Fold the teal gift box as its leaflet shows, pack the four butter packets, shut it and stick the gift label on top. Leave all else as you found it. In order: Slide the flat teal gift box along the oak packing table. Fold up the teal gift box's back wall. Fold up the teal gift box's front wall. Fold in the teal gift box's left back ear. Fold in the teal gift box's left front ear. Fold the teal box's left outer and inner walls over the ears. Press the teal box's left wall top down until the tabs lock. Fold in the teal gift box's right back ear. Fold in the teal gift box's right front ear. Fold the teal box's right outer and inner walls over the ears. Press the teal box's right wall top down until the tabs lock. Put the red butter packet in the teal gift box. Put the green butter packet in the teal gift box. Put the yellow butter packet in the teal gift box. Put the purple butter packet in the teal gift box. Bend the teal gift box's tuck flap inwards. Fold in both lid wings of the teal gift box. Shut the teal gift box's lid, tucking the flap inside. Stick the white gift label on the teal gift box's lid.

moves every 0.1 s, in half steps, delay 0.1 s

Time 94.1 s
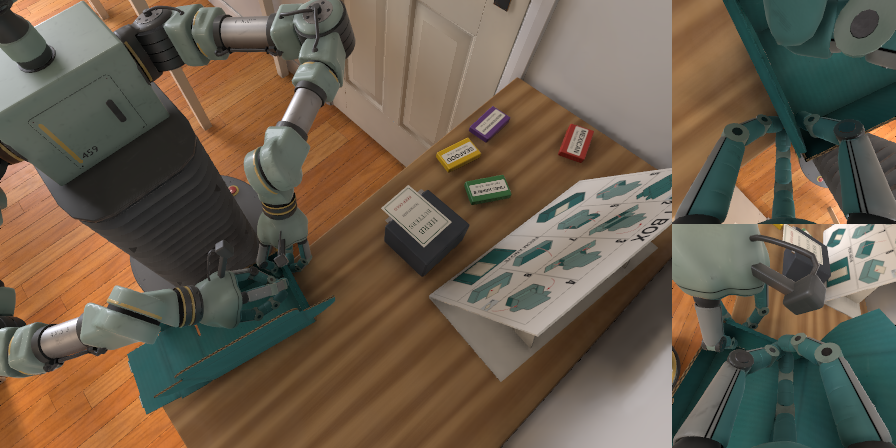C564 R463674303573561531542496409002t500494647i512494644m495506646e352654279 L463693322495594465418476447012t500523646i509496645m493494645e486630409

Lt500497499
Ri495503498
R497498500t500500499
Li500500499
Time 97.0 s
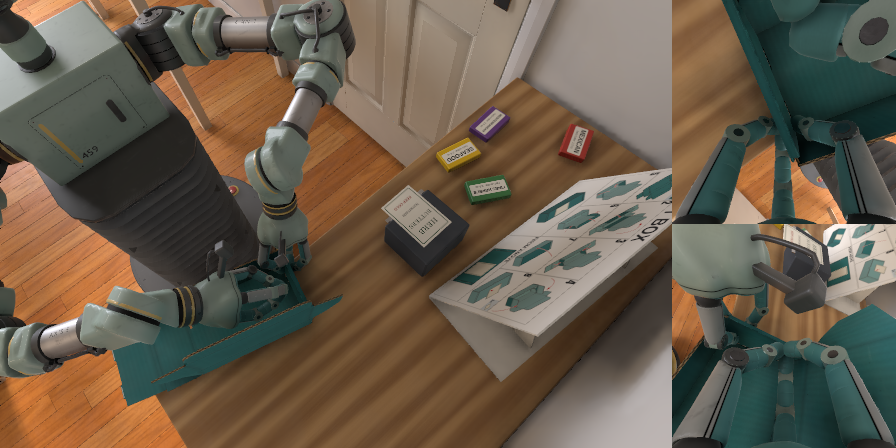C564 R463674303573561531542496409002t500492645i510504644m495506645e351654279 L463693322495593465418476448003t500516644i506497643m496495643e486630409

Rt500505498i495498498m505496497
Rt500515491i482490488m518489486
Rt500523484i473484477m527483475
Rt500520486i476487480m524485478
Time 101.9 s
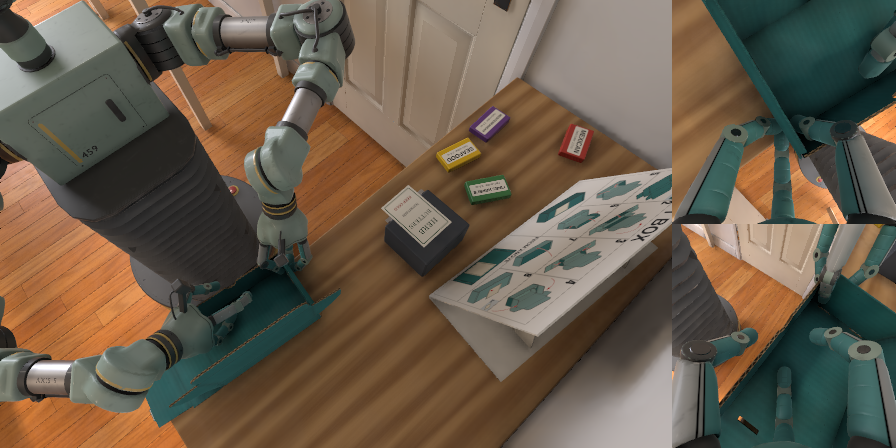C564 R435691303539567563574518436061t500458647i536521646m472516645e343659277 L462693322495593465418475448007t500516644i507494644m494493645e486630409

Rm478512501 Lt500491496i488509492m512510491
Rm477512501 Lt500482490i477515482m523516481
Rm476512501 Lt500477487i473517476m527518475
R495508496m475513500
R487490491m474514500 Li474516477m525517477
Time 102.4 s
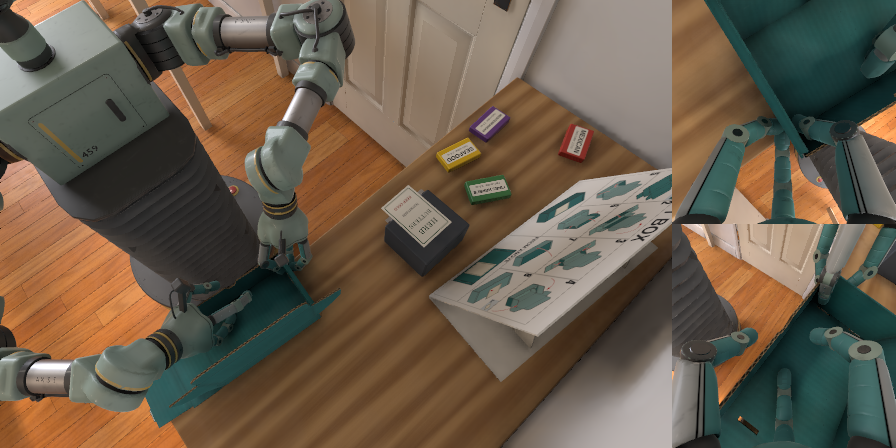C564 R435690303539567563574517436063t500458647i536521646m470518646e343658277 L463693322495593465419476447005t500517645i506495644m496495644e486630409

R476470482t500498500i502501500m471515499 Li474516478
R452460467492504493500t500493500i506504500m467516498 Lt500478487i475516478m524517478
R429462454485508487500m472513497
R408470444474510481500 Lt500479488i475515479m524516479
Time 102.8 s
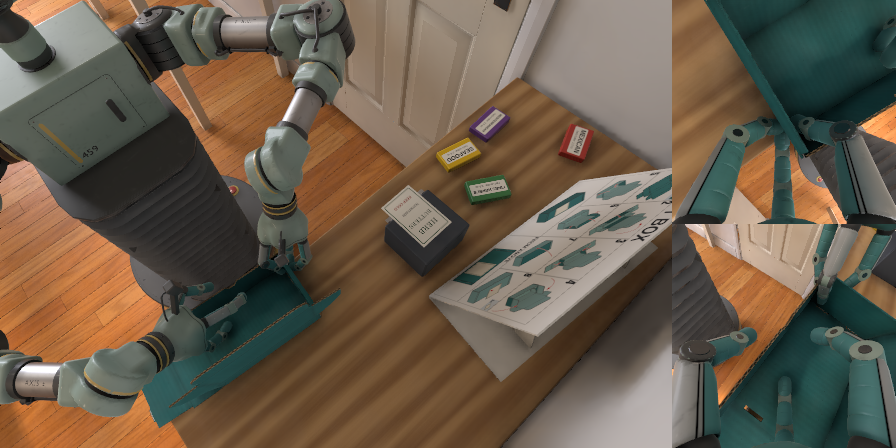C564 R431686300540568561574515434084t500454647i539523646m449530646e336656274 L463693322495594465419476447004t500517645i506495644m496495644e486630409

R396478440470512477500i502501500m491503498 Li476515479
R393480437467514474500m501499500 Lm523516479
R396484437465514473500t500495500i505503500m507496502
R423486433464514472500m514493503
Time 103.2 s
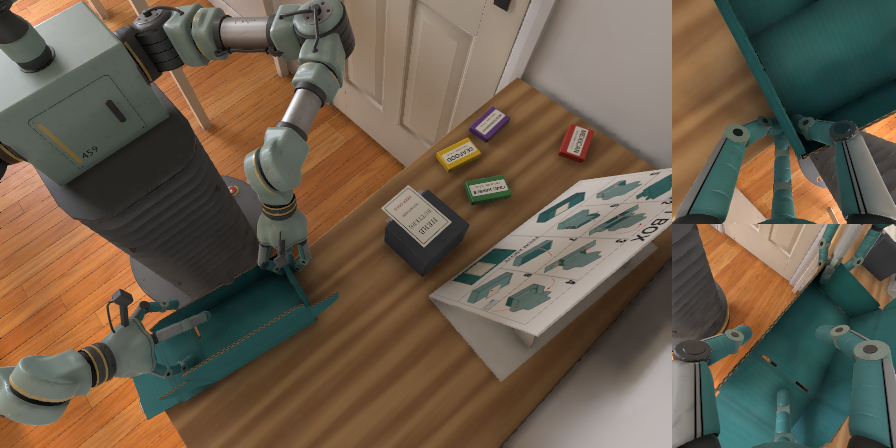C564 R415683289554571546569493428096t500451647i542524646m438535644e312655272 L462693321495594465418476447004t500516645i506496644m496495644e486630409

R455492432464514472500m514493502 Li476515480
R499500428462514470500t500498500
R531508424459516468500
R552512421458518466500 Li476515479
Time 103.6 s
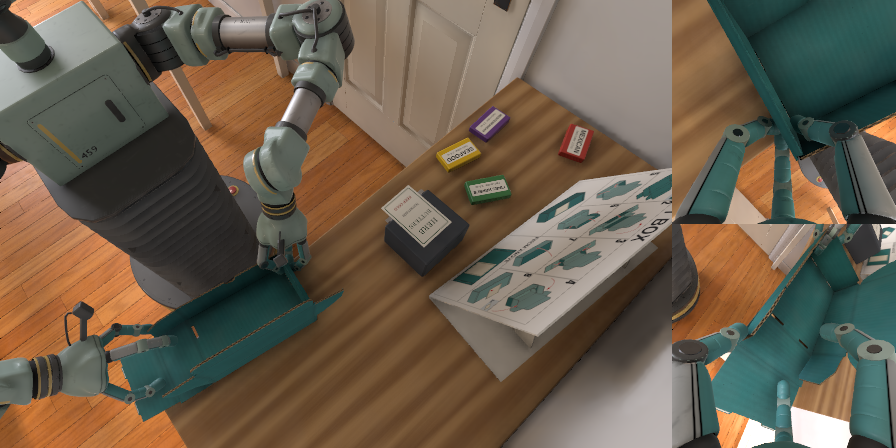C564 R408682278567569528562471427093t500446647i546527646m451528646e301656273 L462693321495594465418476447004t500516644i506495644m496495644e486630409

R555514424459518468500
R541508446470512477500
R523502470t500501500 Li477516480
hold
